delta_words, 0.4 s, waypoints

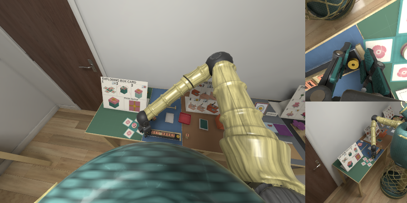R -53 773 306, 1 100 -1, -59 1 81, 31. Base. Camera 822, 0 78 62, 100 0 0

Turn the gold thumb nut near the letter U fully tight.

R down 4 near 1 tipaway 0 B500500500
